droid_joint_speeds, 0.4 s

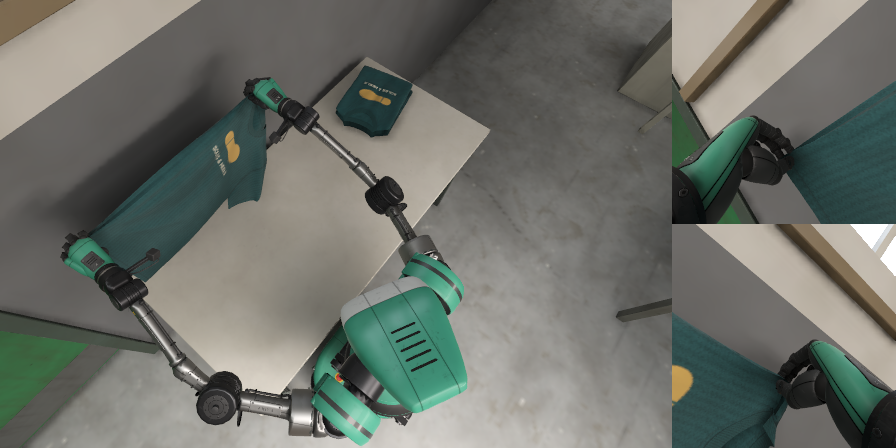R joints 93 30 -43 51 39 -35 14, 800 -307 1356, 79 1 -62, 62 1 79, 0, tips 15 45 122, 19 59 125, 5 58 125, -12 53 122, -28 55 109. L joints 103 36 -68 52 47 -30 28, 800 307 1354, 79 1 -62, -62 0 -79, 1, tips 18 -43 123, 25 -59 126, 4 -59 126, -13 -52 122, -28 -54 109. Torso joints 291. Base. Camera 87 169 2248, 24 -31 -92, -78 -62 0

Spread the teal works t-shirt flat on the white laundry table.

[0.01, -0.01, 0.00, -0.03, 0.01, 0.01, -0.01, 1.00, 0.000, 0.000, 0.000, 0.000, 0.000, 0.000, 0.000, 0.000, 0.000, 0.000, 0.000, 0.000, 0.000, 0.000, 0.000, 0.00, -0.02, 0.00, -0.03, 0.01, 0.01, -0.02, 1.00, 0.000, 0.000, 0.000, 0.000, 0.000, 0.000, 0.000, 0.000, 0.000, 0.000, 0.000, 0.000, 0.000, 0.000, 0.000, 0.000, 0.023, 0.000, 0.000]
